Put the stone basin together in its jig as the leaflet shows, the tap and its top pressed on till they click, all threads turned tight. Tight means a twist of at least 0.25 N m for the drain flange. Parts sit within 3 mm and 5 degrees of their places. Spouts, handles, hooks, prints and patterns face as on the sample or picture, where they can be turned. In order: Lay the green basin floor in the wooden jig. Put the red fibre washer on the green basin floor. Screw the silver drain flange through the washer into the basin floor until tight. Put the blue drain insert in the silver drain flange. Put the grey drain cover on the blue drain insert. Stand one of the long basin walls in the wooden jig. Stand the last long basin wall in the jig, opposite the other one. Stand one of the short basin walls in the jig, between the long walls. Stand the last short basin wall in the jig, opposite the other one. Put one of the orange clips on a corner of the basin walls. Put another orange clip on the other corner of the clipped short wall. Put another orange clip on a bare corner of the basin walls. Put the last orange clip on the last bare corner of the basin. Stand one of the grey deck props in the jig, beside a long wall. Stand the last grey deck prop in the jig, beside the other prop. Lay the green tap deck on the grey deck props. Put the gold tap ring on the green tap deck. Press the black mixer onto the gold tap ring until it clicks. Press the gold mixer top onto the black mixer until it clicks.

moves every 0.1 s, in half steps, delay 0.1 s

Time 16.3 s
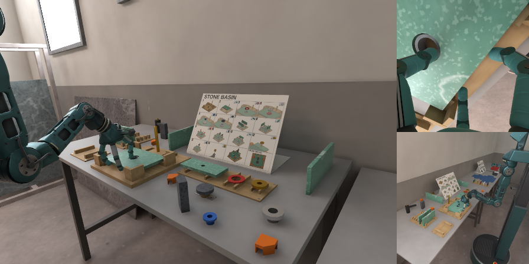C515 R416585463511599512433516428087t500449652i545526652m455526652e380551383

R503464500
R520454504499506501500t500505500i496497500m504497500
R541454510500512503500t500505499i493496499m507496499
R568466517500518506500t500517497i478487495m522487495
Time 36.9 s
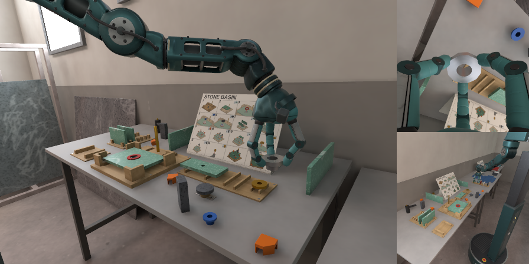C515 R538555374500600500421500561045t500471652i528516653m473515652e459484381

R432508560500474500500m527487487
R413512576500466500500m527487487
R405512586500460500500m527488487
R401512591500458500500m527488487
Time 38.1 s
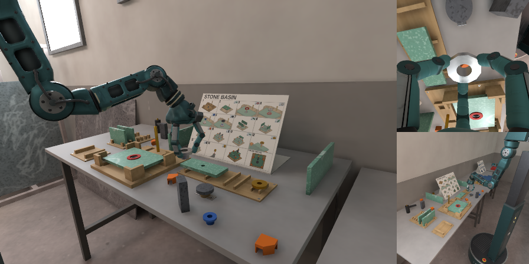C515 R482564425500600500401500484045t500471652i528516653m473515652e409514388

R401516593499458502500m527488488
R401516593501458503500m527489488
R401516593502458501500m527489488
R401514593502458501500m527489488
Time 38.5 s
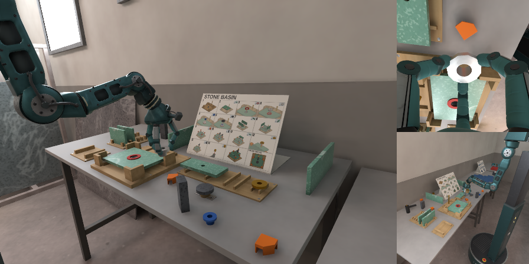C515 R460567444500600499411500455045t500471652i528516653m473515652e401515388

R402514595501458503500m527489488
R406514590501460503500m527489488
R410514586502462501500m527489488
R422514575502466501500m527489488
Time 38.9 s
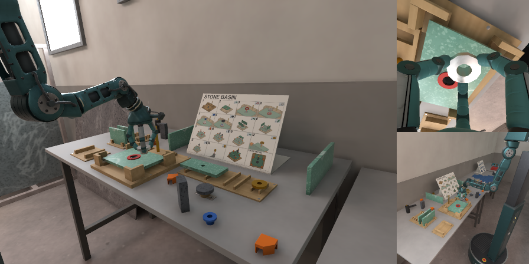C515 R438571464501600499431500428045t500471652i528516653m473515652e398515392

R435512563501472503500m527489488
R455518545501480503500t501521492m527489488
R473524526502490501500m527489488
R488522510502496501500m527489488
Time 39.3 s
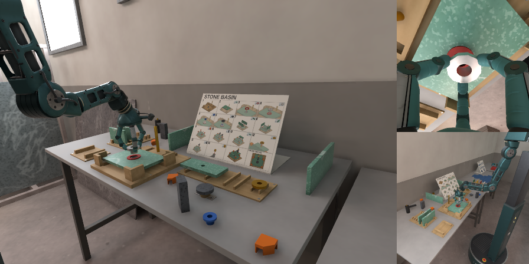C515 R427575474500600499442499418045t500471652i528516653m473515652e398514397

Rm527489488
Rm527489488
Rm527489488
Rm527490488
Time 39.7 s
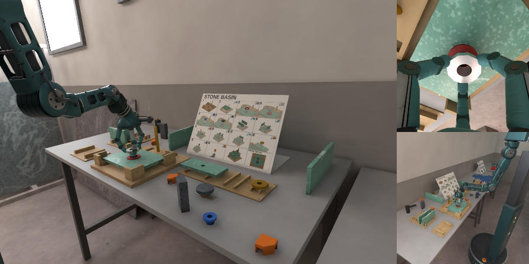C515 R427577475500600500443500418045t500471652i528516653m473515652e398514398

R502502501m527490488
R501506503501500498500m527490488
R501510503m527490488
R499510502t501520492m527490488
R500508500m527490488
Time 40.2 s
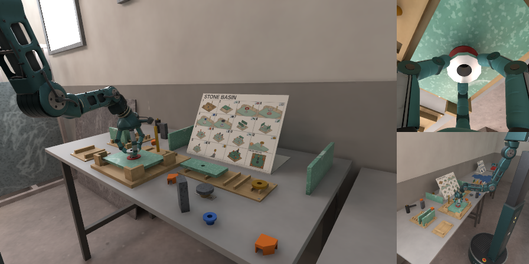C515 R427578475501600500443500418045t500471652i528516653m473515652e398514398

R500506500m527490488
R500506500m527490488
R500506500m527490488
R500508500m527490488
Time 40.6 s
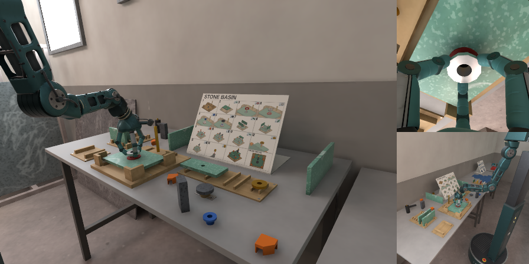C515 R427580475501600500443500418045t500471652i528516653m473515652e398514398

R500508500m527490488
R500506500m527490488
Rt501520492m527490489
Rt501520492m527490489
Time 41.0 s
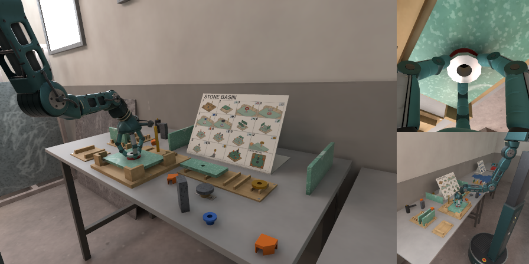C515 R427581475501600500443501418045t500471652i528516652m473515652e398513398

Rt501520492m527490489
Rt501520492m527490489
R500504500500508500500t501518493i473484485m525492490
R501504498502530501500t501515495i476486488m522494493
R501504496504558501500t501513496i478487490m519496494
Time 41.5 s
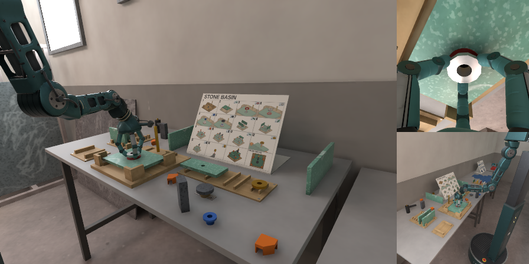C515 R427581475501600500439501421045t500471652i528516652m473515652e397513399

R501504496504586501500t501512496i480488491m517496495
R501504498504602501500t501511496i481489491m517497495
R499504497506612502500t501511496i482489492m516497495
R499504497506616502500t501510496m515498495
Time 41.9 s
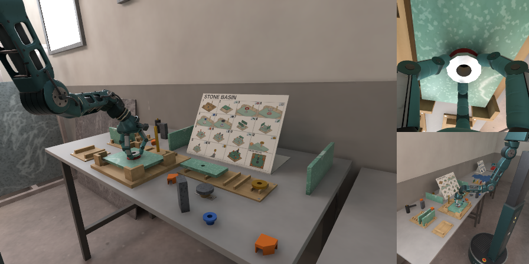C515 R427581475500600503404501471046t500470652i528516652m473516652e397511406

R498504499503616503500t501510497i483490493m515498496
R499504502502616505500t501510497m515498496
R499504502502616505500t501510497m514498496
R499502502502616507500t501510497m514498496
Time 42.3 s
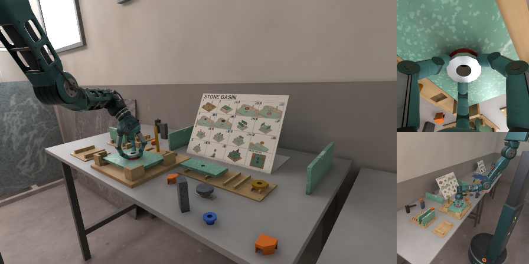C515 R427581475502600506414498550046t500470652i528516652m473516652e400505420

R499502502502618507500t501510497m514498496
R499502504502616507500t501510497m514498496
R499502504502616507500t501510497i484490494m514498496
R499502504502616507500t501510497m514498496
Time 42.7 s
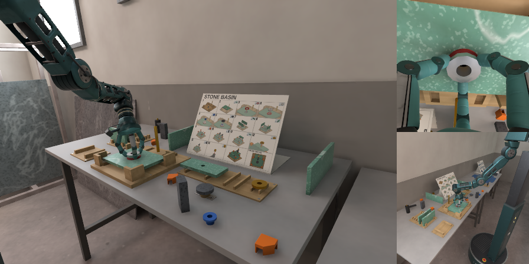C515 R427581475502600505479495598046t500470652i528516652m473516652e407496432

R500502504503618508500t501510497m514498496
R500502504503616508500t501510497m514498496
R500502504503616508500t501510497m514498496
R502502505504616506500t501510497m514499496
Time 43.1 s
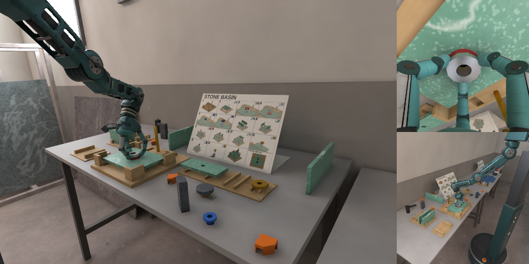C515 R427582474502600505549495587046t500470652i528516652m473516652e413493432

R502502505504616506500t501510497m514499496
R502500505506618507500t501510497m514499496
R502500505506618507500t501510497m514499496
R503500503504616506500t501510497i483490493m514499496
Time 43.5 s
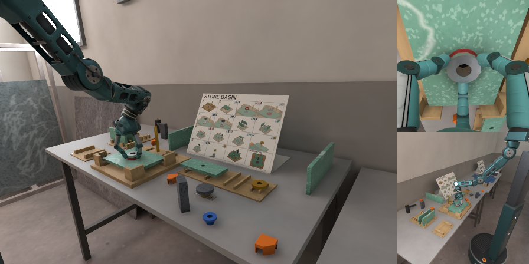C515 R426582474502600504597497522046t500470652i528516652m473516652e414501421

R505500504504616506500t501510497m514499497
R505500504504616506500t501510497i484490493m514499497
R504500501502616505500t501510497m513499497
R504500501500616504500t501510497i484490493m514499497
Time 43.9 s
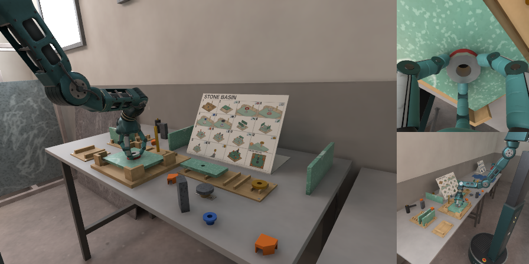C515 R426582475501600503583501444046t500470653i527516652m473516652e408509407

R504500501499612504500t501510497m514499497
R504500501497606501500m514498497
R504500501500588500500m514498496
R502500501502564501500m514498496
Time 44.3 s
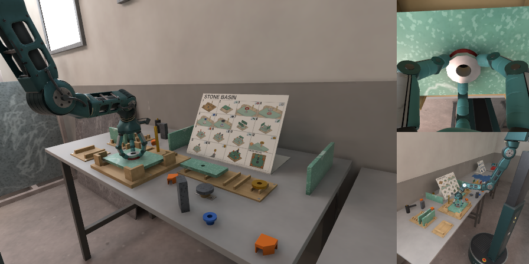C515 R427582475500600500509500400046t500470653i527516652m472516652e401513398

R503498499503536499500t501510497i484490494m514498496
R503500499501514498500m514498496
R502500501t501510496m514498496
Rt501510496i484490493m514498496
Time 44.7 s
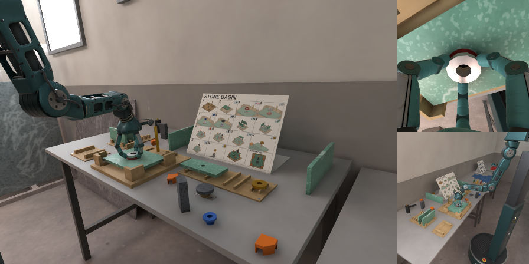C515 R427582475500600501486501401046t500470653i527516652m472516652e400514397

Rt501508497i487492495m511498497
R503500499500498500500t500503499i495497498m504499499
R503500499500492500500t500499500i501500500m499500500
R503500499500472500500t500499500
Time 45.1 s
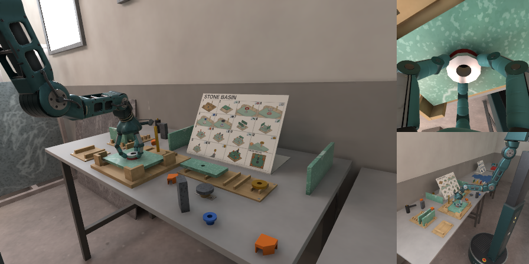C515 R427582475500600500488500401048t500469653i528516652m471517652e400514397

R503500499501448498500t500498500i501501500m499501500
R501502498503422497500t500498500i502501500m499501500
R501502498503402497500t500496500i504502500m497502500
R500500500503392497500
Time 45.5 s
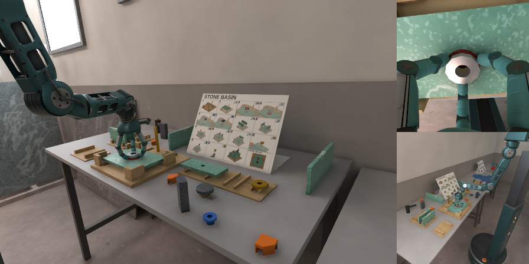C515 R427582475501600502538501408054t500466653i530518652m469518653e403513400

R499498502504388495500i501501500m499500500
R499500502504386495500
R502500501501386496500t500499500
R502498501498386495500
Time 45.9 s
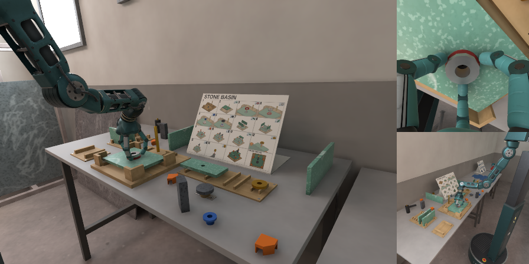C515 R427582475502600506593500464057t500464653i532518652m468518653e410508410

R500498500496386494500
R499500502496388494500
R499500502498388495500
R499498502498388495500
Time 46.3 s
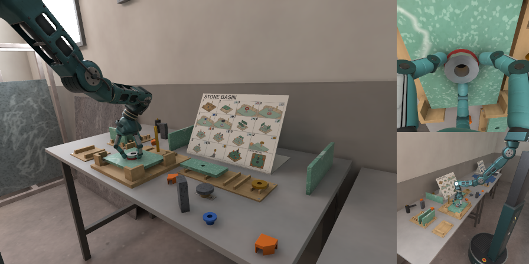C515 R427582475502600505594496534057t500463653i532518652m468518653e414501421

R498498499498388495500
R498498499498386495500
R498500499498388495500
R499500502497388492500
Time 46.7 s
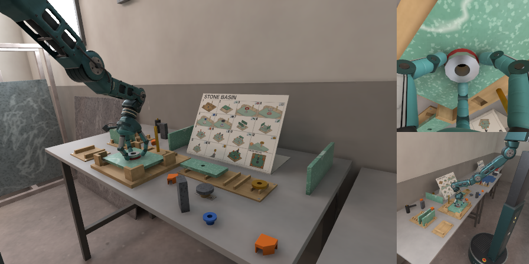C515 R427582475501600506538494592057t500463653i532518652m468518653e413494432

R500500500498388493500
R498500499498388493500
R499500497498388493500
R500500500498388493500
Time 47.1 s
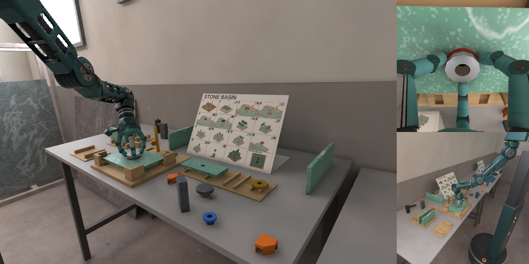C515 R427582475501600506450496587057t500463653i532518652m468518653e403500427

R501500498498388493500
R499500497498386493500
R499500497498386493500
R498500499496388494500
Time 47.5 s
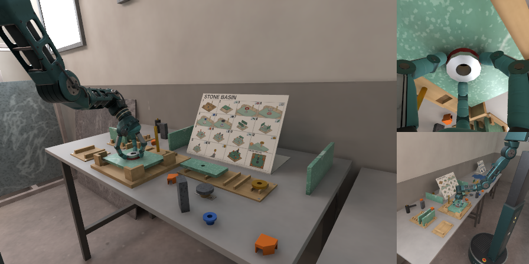C515 R427582475501600505403500522057t500463653i532518652m468518653e398509413

R500500500495388496500
R501500498494388498500
R501502498494388500500
R502500501496408499500
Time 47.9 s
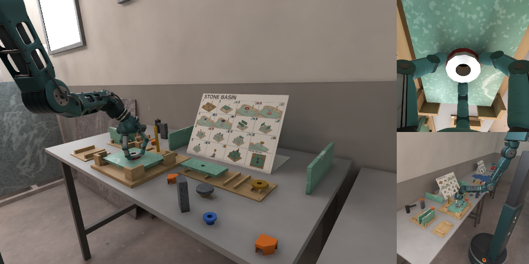C515 R427582475500600502412501453057t500463653i532518652m468518653e397512403

R504500501498434499500
R502500501500462500500
R501500498500484500500
hold
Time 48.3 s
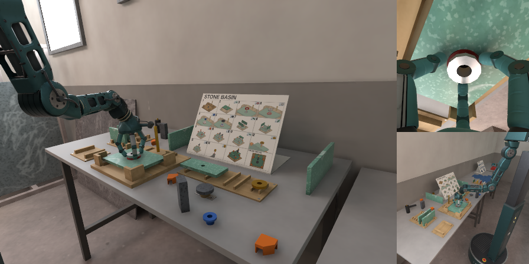C515 R427582475500600500439500421057t500463653i532518652m468518653e398514398

hold
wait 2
R500502500
R498502499
hold
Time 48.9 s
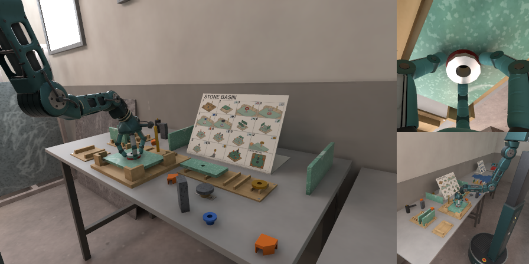C515 R427582475500600500439500421057t500463653i532518652m468518653e398514398

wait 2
R500500500500504500500t500505500i496498500m504498500
R500500500500510500500t500511500i492495500m509495500
R500500500502530501500t500513500i490494500m511494500
R500500500503554499500t500505500i496498500m502499500
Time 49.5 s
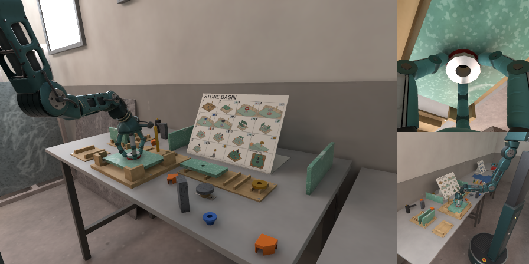C515 R427582475500600500435500424049t500469653i528516653m471517653e397513399

R501502498504582500500t500504498i495497498m506496497
R500502500506602502500t500508495i489494495m512493494
R500502500506612502500t500512495i486492494m516491493
R500500500506612502500i487493495
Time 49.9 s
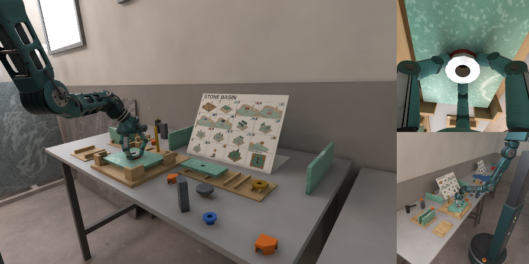C515 R427582475500600504403501476047t500469653i527516652m472516653e397511406

R499498502503614503500m514492494
R501498503502614505500
R501498503502614505500
R502498501502612505500
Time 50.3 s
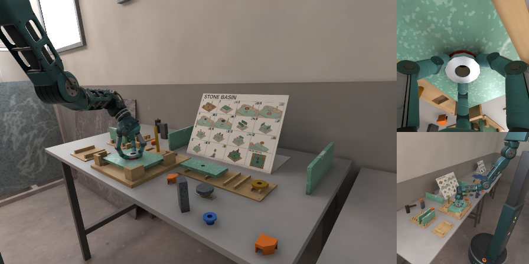C515 R427582475502600505416499555046t500469652i527516652m472516652e400504421

R502498501502612507500
R502498501503614508500
R502498501504614506500
R500498500504614506500
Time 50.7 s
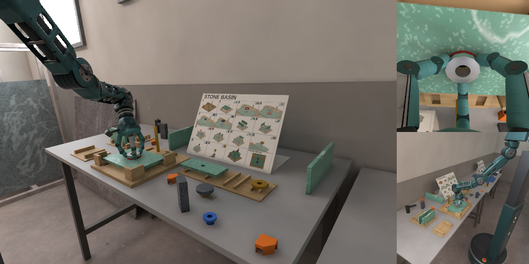C515 R427582475502600505482496598046t500469652i527516652m472516652e407495432

R500498500503614508500
R502498501503614508500
R502498501504612506500
R500498500504614506500
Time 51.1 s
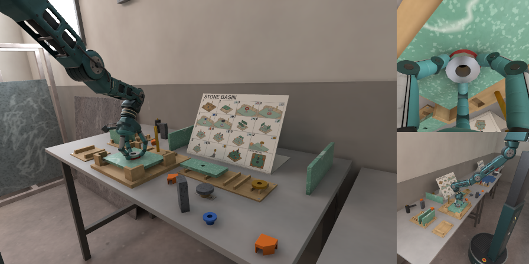C515 R427582475502600504560495580046t500469652i527516652m472516652e414495430

R500500500504614506500
R502500501504612506500
R501498503504612506500
R499498502502612505500
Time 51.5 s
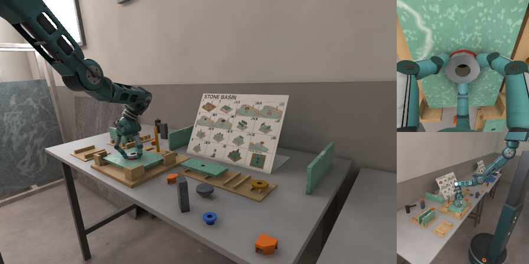C515 R427582475502600505599498511046t500469653i527516652m473516652e413504417

R499498502502614505500
R500498500502614505500
R500498500502612505500
R499498502499612504500
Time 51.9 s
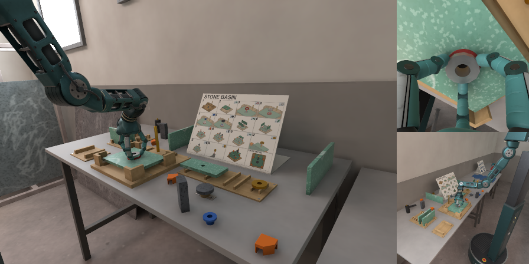C515 R427582475501600504582501443046t500469653i527516652m473516652e408510407

R499498502497610503500m513491496
R499498502497604503500m513491495
R501498503499586502500m513491495
R501498503501564503500m513491495
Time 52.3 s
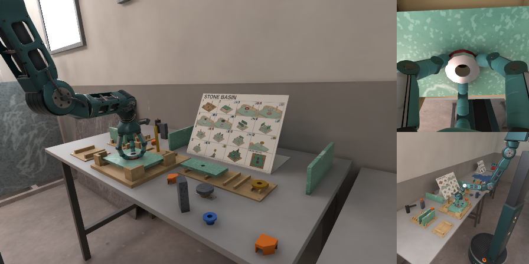C515 R427582475500600500509500400046t500469653i527516652m472516652e401513398

R501498503502538501500m513491495
Rm513491495
Rm513491495
Rm513491495
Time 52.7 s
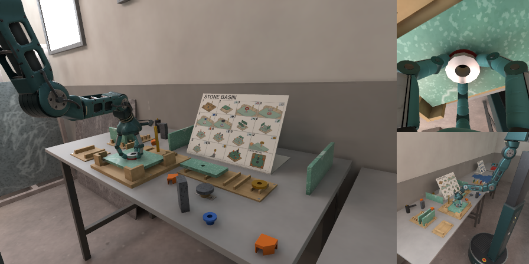C515 R427582475500600500486500401046t500469653i527516652m472516652e399514397

R500500500500500500500m513491495
Ri488492495m513491495
Rm513491495
Ri488492495m513491495
Ri488492495m513490495
Ri488492495m513490495
Ri488492495m513490495
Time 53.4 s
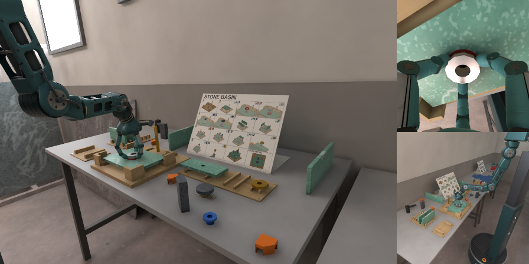C515 R427582475500600500486500401046t500469653i527516652m472516652e399514397

Ri488492495m512490495
Ri488492495m512490495
Rt500507498i493496498m507495498
R500498500500496500500t500501500i499500500m501499500
R501498503500482500500t500499500i501500500m499500500
R502498501500460500500t500498500i501501500m499501500
R500498500503436499500t500498500i501501500m498501500
R500500500503412497500t500497500i502501500
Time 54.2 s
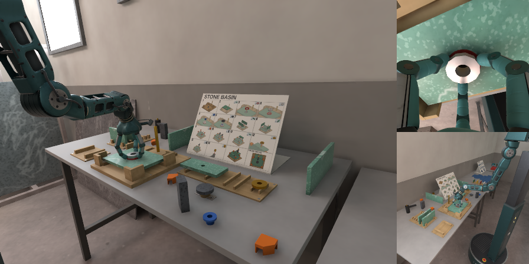C515 R427582475500600500500500400050t500467653i529517652m471517653e400513398

R500502500503398497500t500497500i503502500m497501500
R500500500504390495500i502501500
R500500500504386495500t500498500
R500500500502386494500
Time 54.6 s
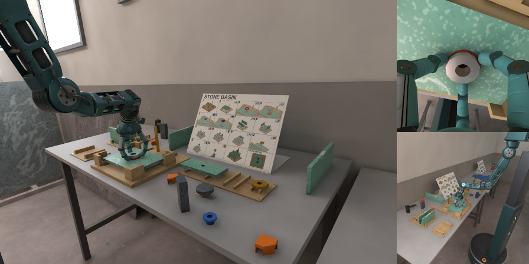C515 R427582475502600504572501430056t500464653i532518653m469518653e407510405

R502500501500388496500
R502500501498388495500
R502500501496388494500
R500500500496388494500
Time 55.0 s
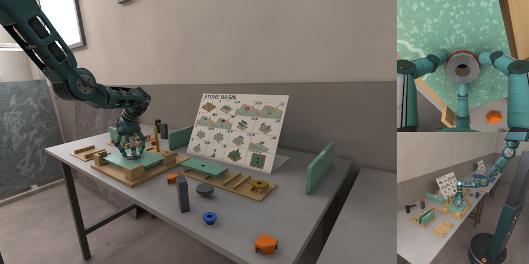C515 R427582475502600506600498505057t500463653i532518653m468518653e414502419

R500500500498388495500
R500500500498386495500
R498500499498386493500t500500499
R498500499498386493500
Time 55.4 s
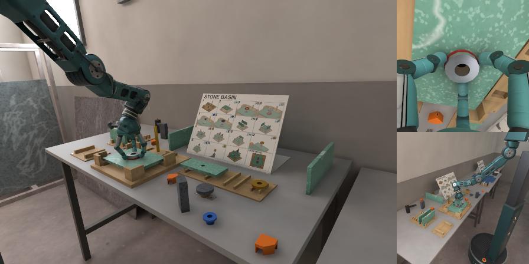C515 R427582475501600505565495576057t500463653i532518653m468518653e414494431

R500500500498386493500
R499500502498388493500
R497500501497388492500
R498500499497388492500
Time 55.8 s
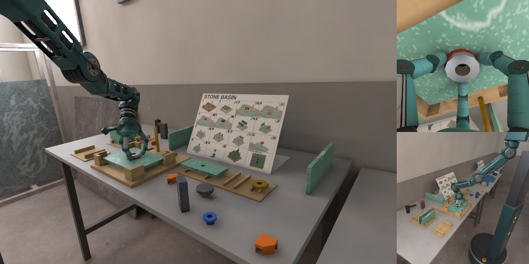C515 R427582475501600506499494600057t500463652i532518653m468518653e408495432

R500500500498388493500
R501500498498388493500
R501500498498388493500
R499500497498386495500
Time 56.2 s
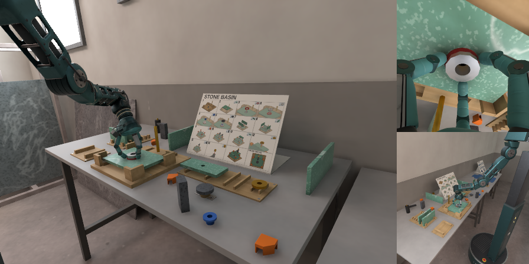C515 R427582475502600505420498560057t500463652i532518653m468518653e399506419

R499500497498388495500
R501500498496388494500
R501500498495390496500
R500500500494390498500
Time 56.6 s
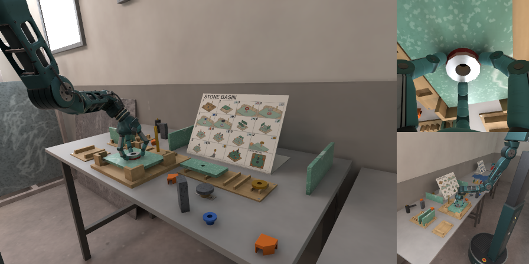C515 R427582475501600504400501492057t500463652i532518653m468518653e397511408

R500500500496398500500
R502500501498420499500
R504500501498446499500
R503500499498472499500
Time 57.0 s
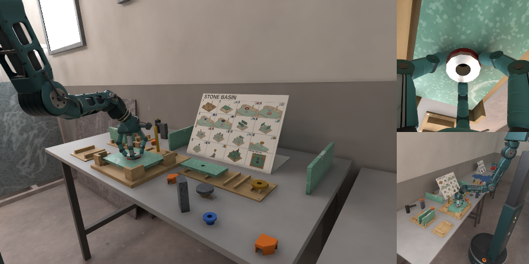C515 R427582475500600501433501426057t500463652i532518653m468518653e397513399

R500500500500490500500
hold
hold
R501500498500504500500t500503501i496498500m504498500
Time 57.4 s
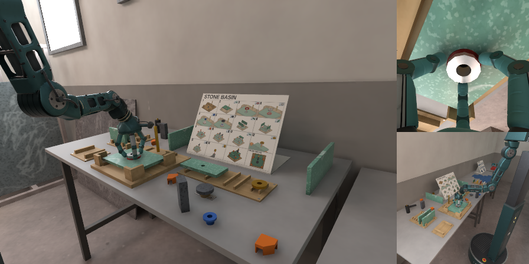C515 R427582475500600500439500421057t500463652i532518653m468518653e398514398

R501500498500510500500t500509501i492495500m509495500
R500500500502530501500t500511500i489494500m511494500
R499500502502554501500t500509500i499499500m507496500
R497500501504582500500t500503498i494497497m506497497
